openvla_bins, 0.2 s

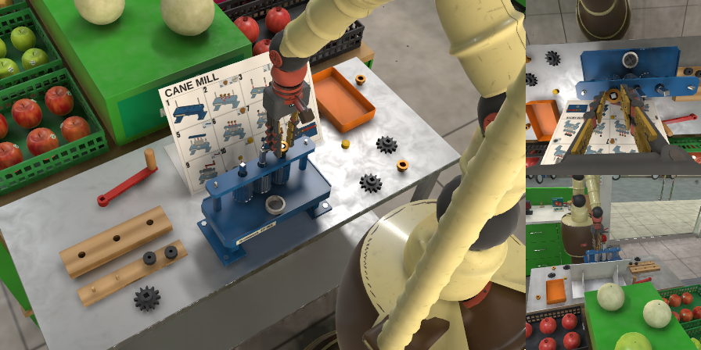R 46 -76 1299, -3 60 80, -85 41 -33, 30. Base. Camera 1233, 3 -60 -80

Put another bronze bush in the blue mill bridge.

128 131 131 128 128 128 0 128 128 128
